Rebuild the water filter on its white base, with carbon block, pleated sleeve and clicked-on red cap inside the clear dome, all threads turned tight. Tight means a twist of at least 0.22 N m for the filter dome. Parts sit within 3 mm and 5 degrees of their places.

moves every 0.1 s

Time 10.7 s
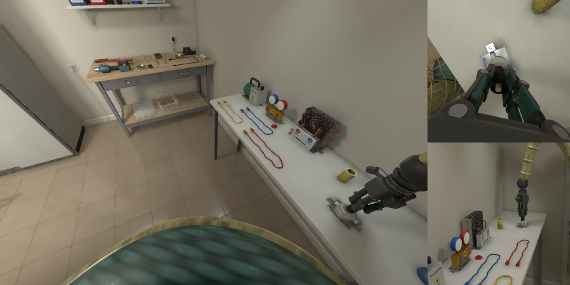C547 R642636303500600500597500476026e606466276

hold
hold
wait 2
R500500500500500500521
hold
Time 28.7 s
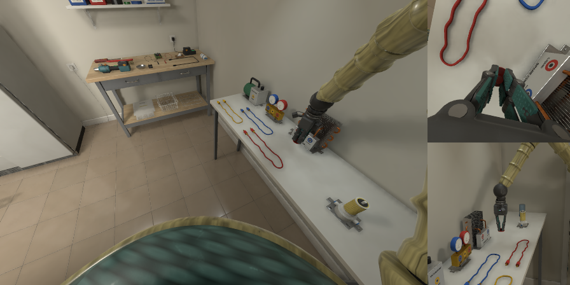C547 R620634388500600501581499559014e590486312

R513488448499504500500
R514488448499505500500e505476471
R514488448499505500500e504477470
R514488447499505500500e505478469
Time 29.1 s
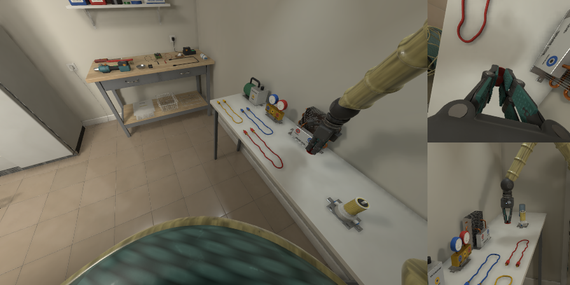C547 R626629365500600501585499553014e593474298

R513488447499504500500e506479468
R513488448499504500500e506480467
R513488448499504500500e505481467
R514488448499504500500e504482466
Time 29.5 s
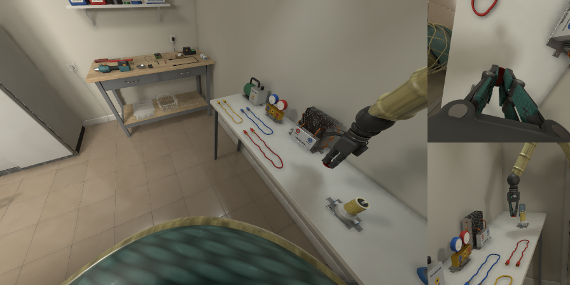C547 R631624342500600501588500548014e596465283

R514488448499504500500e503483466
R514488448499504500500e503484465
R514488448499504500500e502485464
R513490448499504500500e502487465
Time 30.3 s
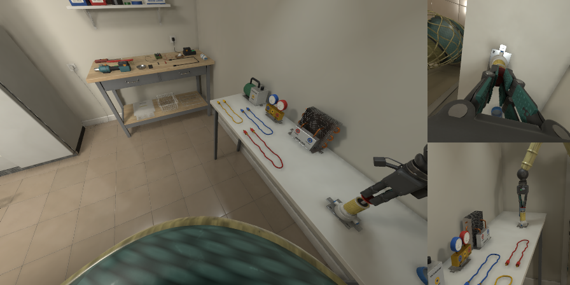C546 R642620303499600501592500539014e602457259

R501504498
hold
hold
R500505501
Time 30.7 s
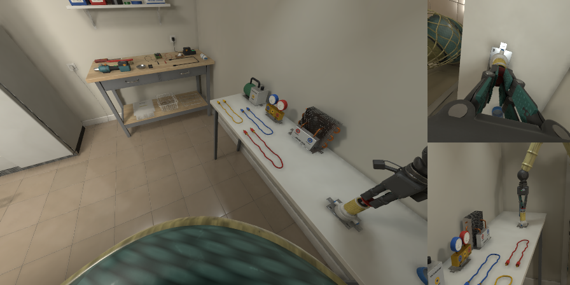C546 R642621302500600500592500538014e602457260

R500510502
R500511501
R500511500
R500510500
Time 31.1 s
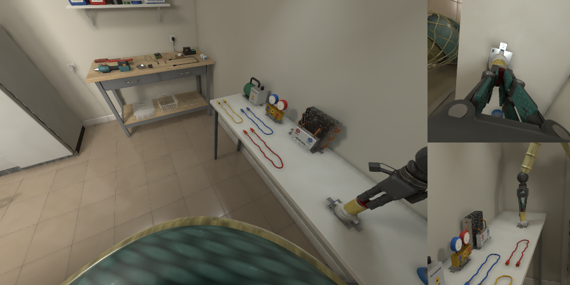C546 R642625303500600500592500538014e605459263

R500510500
R499510500
R499512500
R499513500
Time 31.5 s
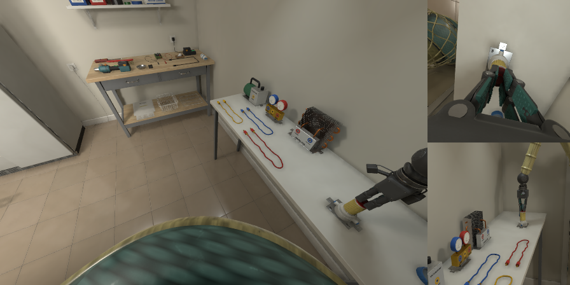C546 R643627303501600501593499538014e607460265

hold
hold
hold
R499506500
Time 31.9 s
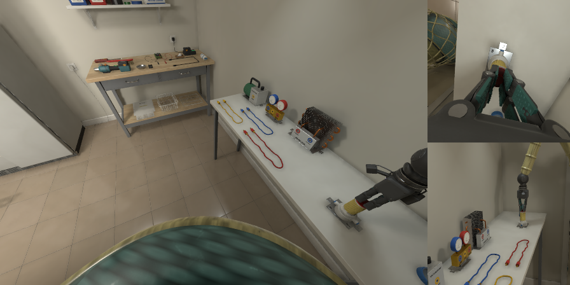C546 R643627303501600500593499538014e607461265

R499502500
R499500500
R499499500
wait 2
R499499500500500500526
hold
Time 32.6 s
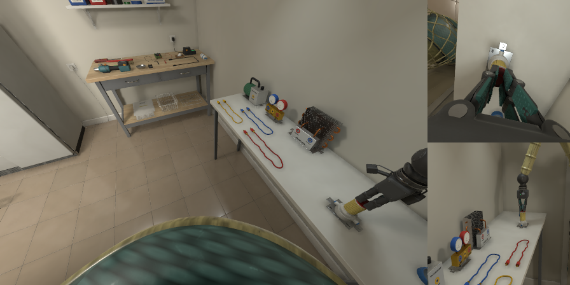C547 R642627303501600500593499538014e606460264

hold
hold
hold
hold
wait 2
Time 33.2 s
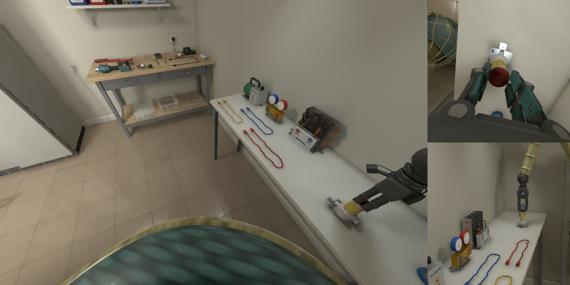C547 R642627303500600500593500538040e606460264

R505492493500499500540
R512486485500497500540
R520489473500493500540
R527496464500489500500
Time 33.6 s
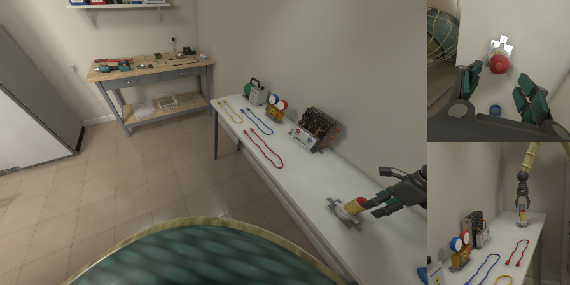C546 R648623296500600500590499543082e608458255

R530500461500486500500
R530501461499485500500
R530500461499484500500
R530499461500484499500e516504466
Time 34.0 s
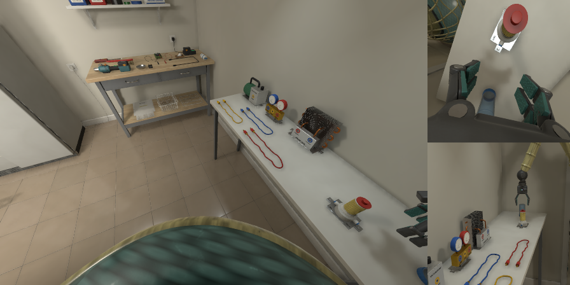C547 R661623279499600500578500562082e619460237

R531499460500485499500e507502481
R531500461499485499500e503501495
R530500461499485499500e503502499
R529501463499487499500e505503500
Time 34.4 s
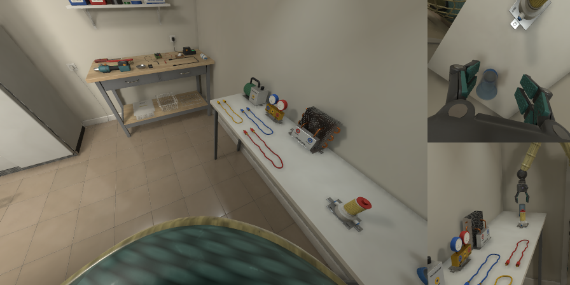C547 R675623261500600501562499579082e622461229

R523505470499491499500e510506499
R516509481499494499500e512507499
R507507492e507505501
R502502498e501502503
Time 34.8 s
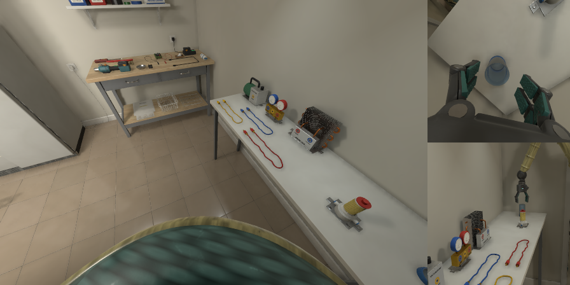C546 R682626252500600501554500584082e626463228

R499498500500500500500e499500503
Re499499502
hold
hold
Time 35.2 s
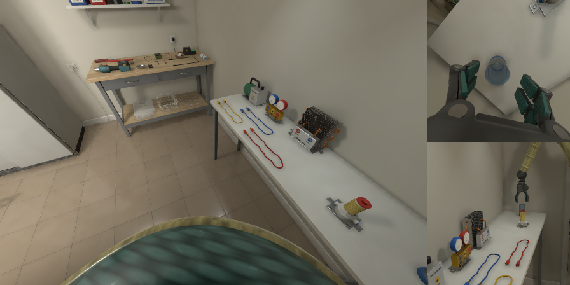C546 R682626252500600501554500584082e626463229

R500500500
R499504499
R499513498e509507512
R500521499e514511517
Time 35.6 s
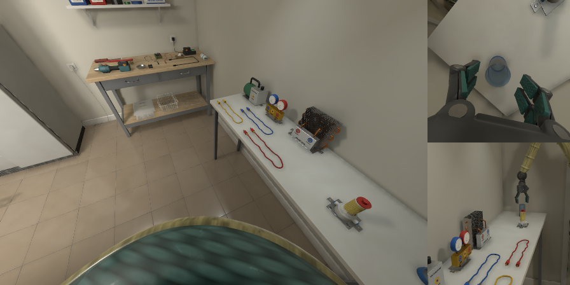C546 R682629251500600501554500584082e629464231

R500525500
R500522500
R499516499
R499509500
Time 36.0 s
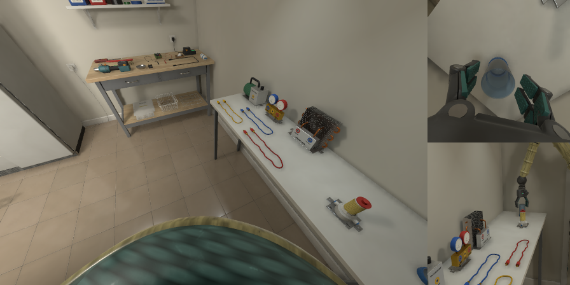C546 R682638251499600501554500584082e635470234

hold
hold
R499499500500500499466
hold
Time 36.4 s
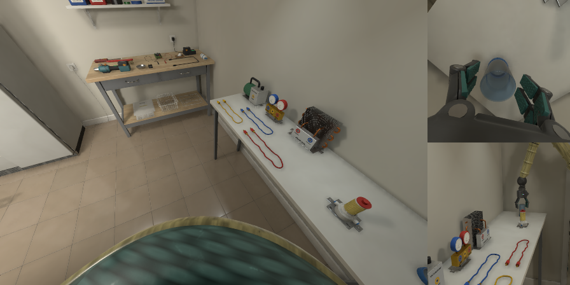C546 R682639251500600501554500584081e636470235

hold
hold
hold
hold
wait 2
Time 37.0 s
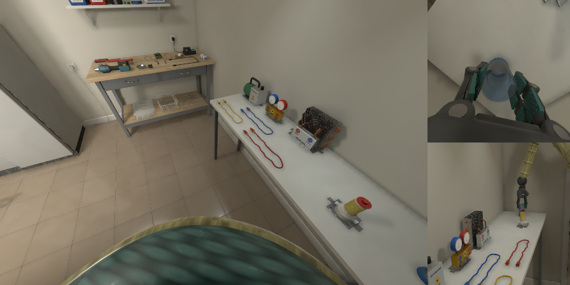C547 R682639251500600501554499584053e636470235

R499488501500499500500
R496476504500498500500
R487468514500496500500
R479466524499494500500
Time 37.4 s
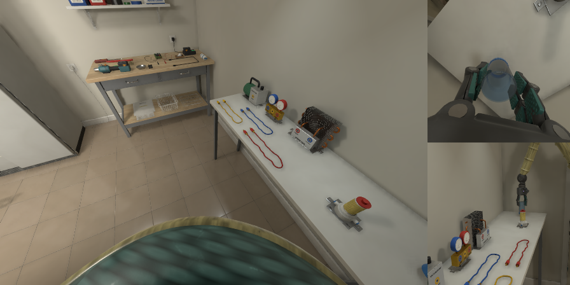C546 R680631254500600501551499586053e628465234

R475468530499492500500e465480512
R475471531500491501500e464482517
R476473531500491501500e464484515
R475473532500491501500e466486507
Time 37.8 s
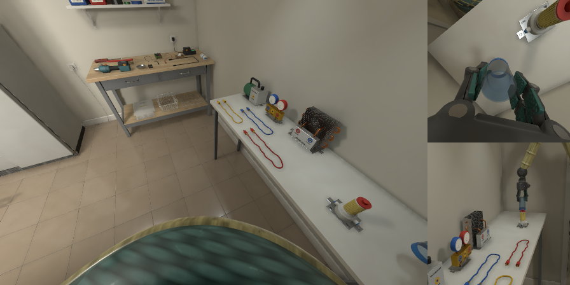C547 R669617268500600500539500592053e611456241

R475472532501490500500e468487502
R475472532501490500500
R475472532500490501500e466489505
R475472532500490501500e463491509
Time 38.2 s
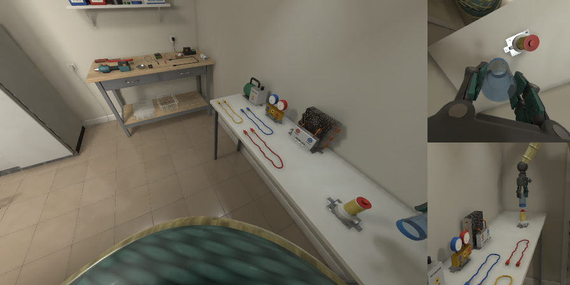C546 R658605282500600500525500597053e596451244

R475472533501491501500e466491505
R474473533501491500500e470493501
R475480533500491500500e476496503
R477489531500492501500e484499506
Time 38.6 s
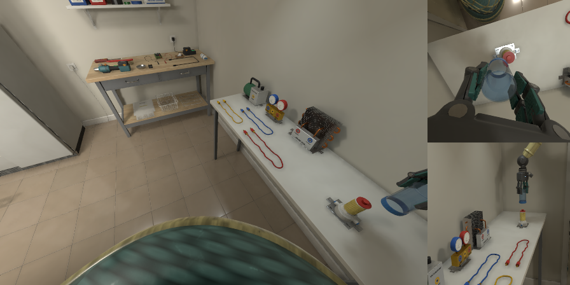C546 R647594297501600500511500599053e581448246

R485504522501495501500e499501508
R494515510501497500500
R499513502
hold
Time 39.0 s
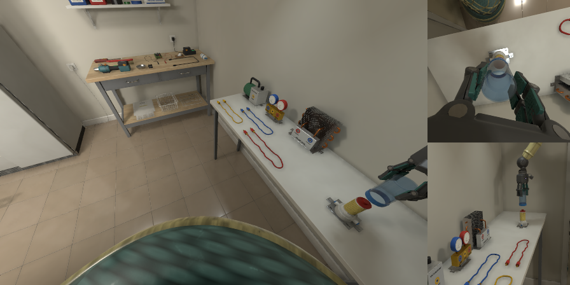C547 R643598302500600500506500600053e582449250

R499499500
hold
R499502501
R499513501
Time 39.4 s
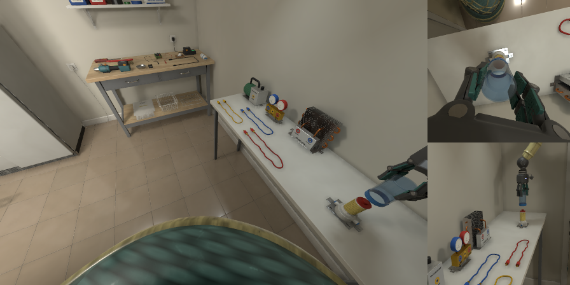C546 R643598302500600500506500600053e583449250

R497524502501500501500
R497532502
R499536501e524513522
R500537500
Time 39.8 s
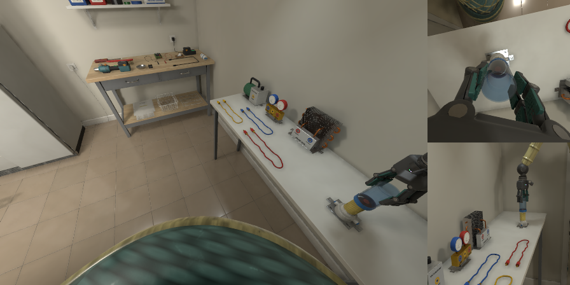C546 R642611303499600501506499600053e592453258

R499536500
R499532500
R500527500
R499519500
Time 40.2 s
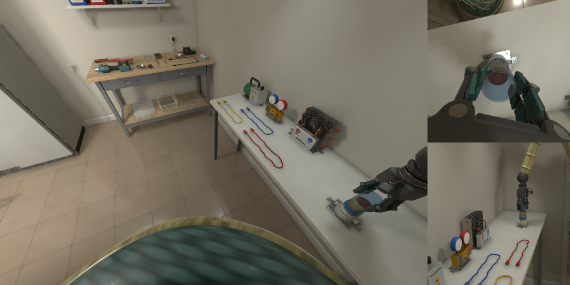C547 R642626303499600501506499600053e603460266

R499511500
R499504499
hold
hold
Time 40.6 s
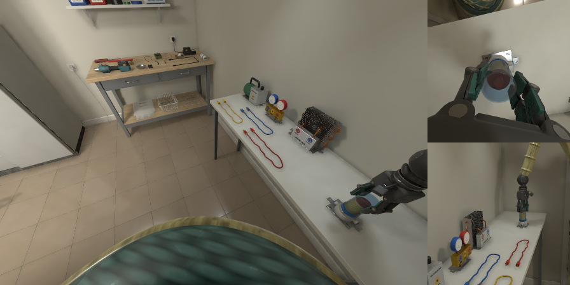C546 R642629303500600501506499600053e605461268

R499501501500521500500
R499501500500542500500e481502522
R499501500500550500500
R499501500500552500500e476504527
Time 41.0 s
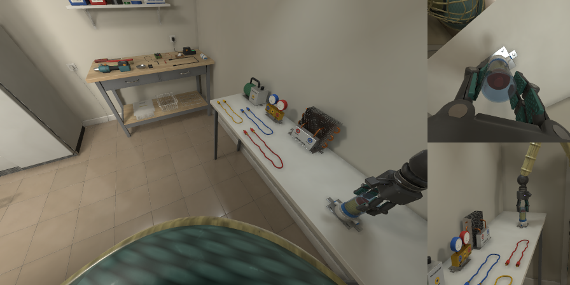C547 R642629303500600501553499585053e599462274

R499501499500551500500
R499501499499551500500e473508530
R499501499499551500500e470510533
R499501499499551501500e469513535
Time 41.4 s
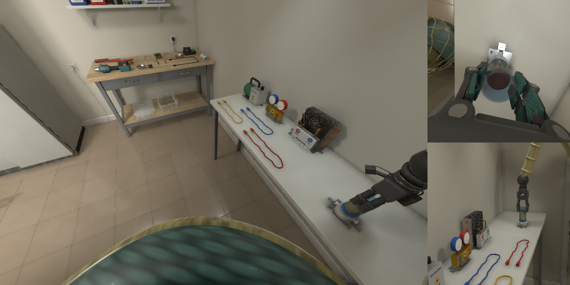C547 R642629303500600502597500524053e588464286

R499501499499551501500
R499501498499552501500e467518537
R499501498500552501500
R499501498500551501500e468523537
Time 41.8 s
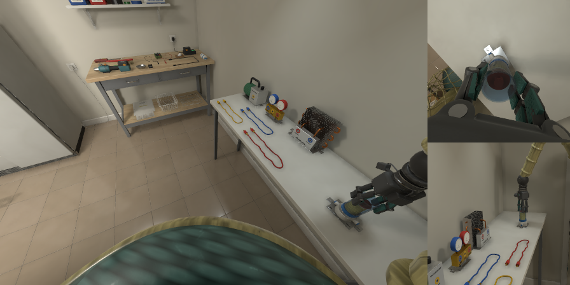C547 R642629303500600502586501449053e575470299

R499501498499551501500
R499501498499551501500
R499501498499552500500e473527530
R500501498500552500500e475528529
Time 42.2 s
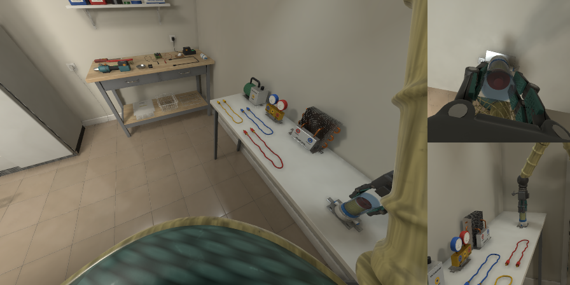C547 R642630303500600502526502403053e563481312

R500501498500551501500
R500501499500551501500e481526523
R500501499500551500500
R500501499500548500500e485522517
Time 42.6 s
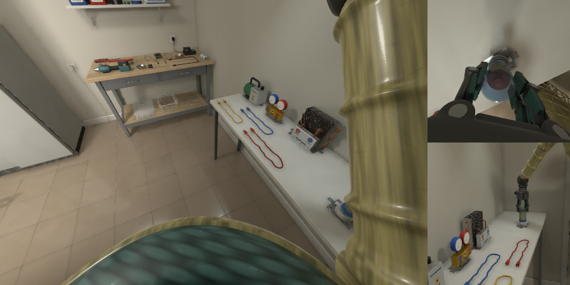C547 R642630303500600501452501412053e554491322

R500501499500530500500
R500501499500511500500
hold
hold
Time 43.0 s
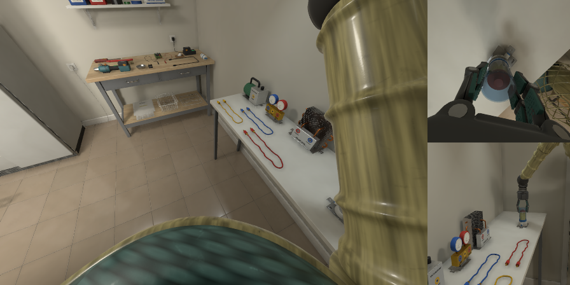C547 R642630303500600501430501429053e552494325

R500500500
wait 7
R500500500500500500515
R500500499500498500500e504495496
R500501499500494500500e511486489
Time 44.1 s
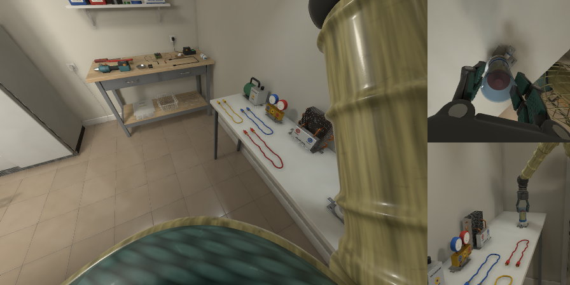C547 R642630303500600501431501428069e552494324

R500501499500479500500e518477482
R500500499499464500500
R499499500499455500500
R499499501500451500500e521476476
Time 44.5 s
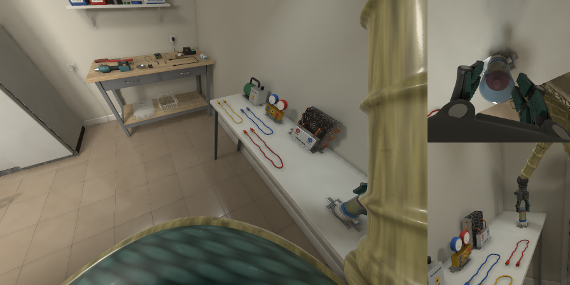C547 R642630303500600501472500404068e560484316

R500499500500449500500
R500500500500448499500e526476472
R499500500500448499500
R499499500500448500500e529479469
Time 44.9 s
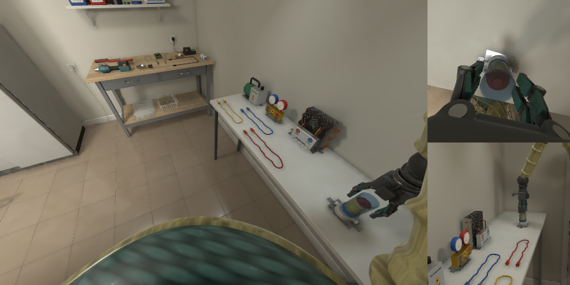C547 R642630303500600501548501412068e572473303

R499499500500450500500
R500500500500453500500e524486474
R500500500500453500500
R499500501500451499500e523490475
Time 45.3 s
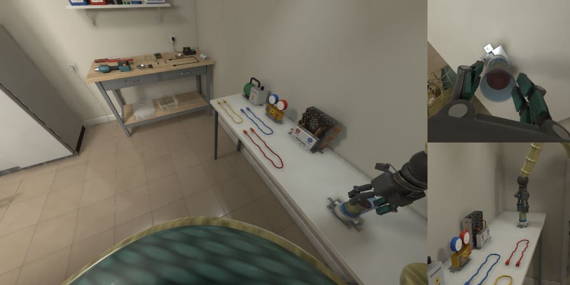C547 R642630303499600501595501469068e584466290

R499499500500450499500
R499499500499449499500
R500500501500448500500
R500500501500448500500
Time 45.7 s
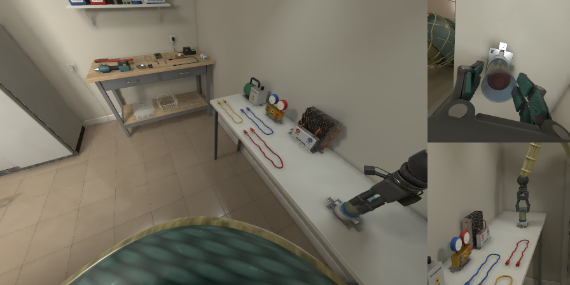C547 R642630303500600501589500546068e596463279

R500500500500448499500e521497477
R499500500500448499500
R498499501500456500480
R499499500500475500500
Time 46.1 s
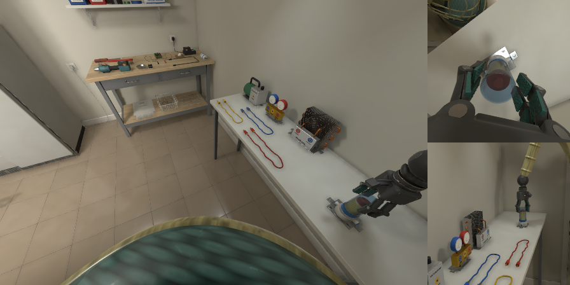C547 R642630303500600501533499594062e605462269

R500500500500499500500
R501500501500526500500e488501514
R501500500500545500500
R500500500500552500494
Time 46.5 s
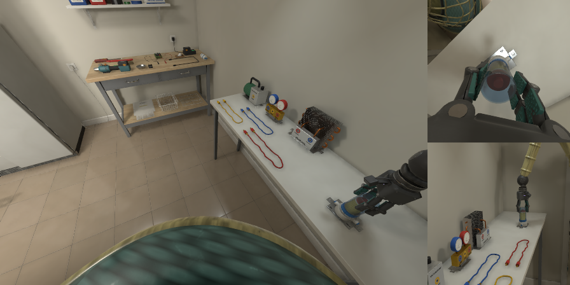C547 R642630303499600501558499581054e602462272

R500500499500552500500
R500500499499551500500e473505530
R500500499499552500500
R500500499499552500500e470510533
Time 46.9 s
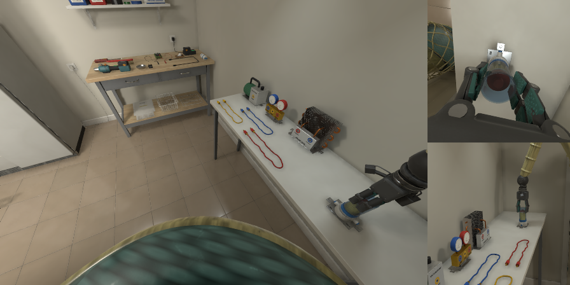C547 R642630303500600502599500517054e592464283

R499500498499552501500e468512534
R499500498499551501500e467515536
R499500498499551500500
R499500499500552500500e467520536
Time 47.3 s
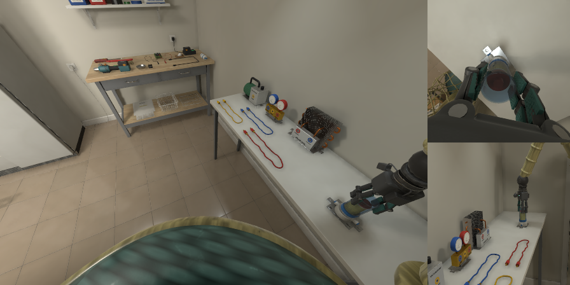C547 R642630303500600501582501443054e579469296

R498500499500551501500
R498500499500551501500
R499500499500552501500e470526534
R498500499500552501500
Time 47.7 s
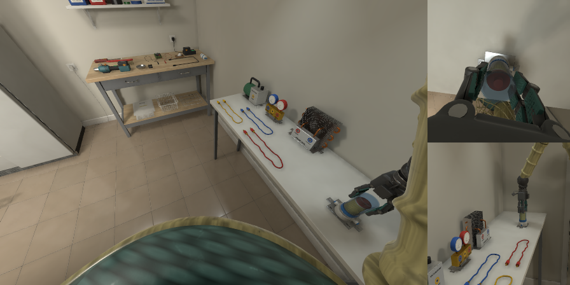C547 R642630303500600501520501402053e565479310

R498500500500551501500
R498500500500551501500e477526524
R499500500500551500500
R499500500500551500500e481524520
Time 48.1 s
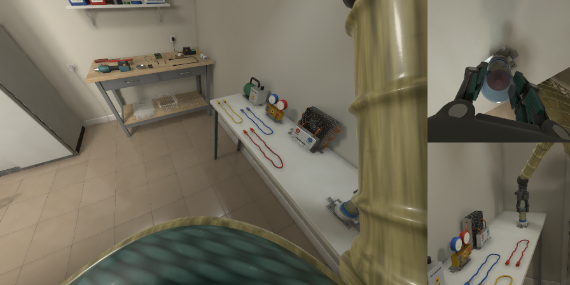C547 R642630303500600501446501416053e556489320

R499500501500543500500
R499500501500524500500
hold
hold
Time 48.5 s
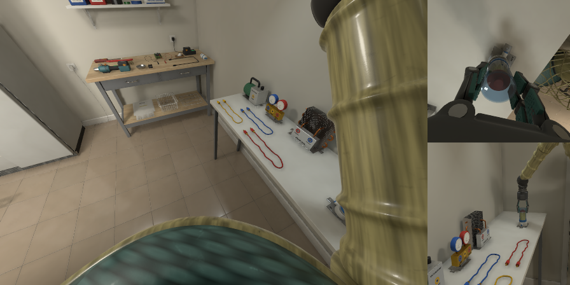C546 R642630303500600501417500444053e553494324

R499500501500498500515
R499500501500494500500e509487490
R499500500500479500500e518475480
R500499499500464500500
